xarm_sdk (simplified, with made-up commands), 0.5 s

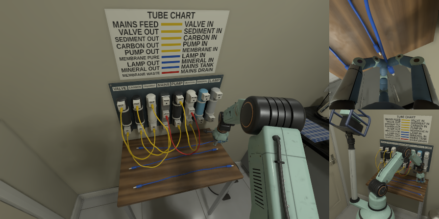R 550 -229 876, 16 -11 -98, 65 -74 19, 1, tips 0 -1 132, 11 10 132, -9 4 131. Base. Head -8 36. Camera 59 198 1547, 80 -11 -59, -14 -99 0
arm.set_servo_cartesian([549.7, -229.0, 875.8, 168.9, -2.9, 41.7])
arm.set_gripper_position(5)
arm.move_thumb(0.0, -0.5, 131.6)
arm.move_index(11.1, 10.2, 132.1)
arm.move_middle(-9.0, 3.9, 130.9)
base.move(0.0, 0.0, 0.0)
head.move(-8.1, 36.0)

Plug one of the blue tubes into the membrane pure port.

arm.set_servo_cartesian([528.7, -254.1, 1001.5, 170.2, 3.4, 68.6])
arm.set_gripper_position(192)
arm.move_thumb(0.0, 25.1, 103.3)
arm.move_index(-21.3, -12.6, 89.9)
arm.move_middle(21.2, -11.9, 91.8)
head.move(-8.0, 36.0)
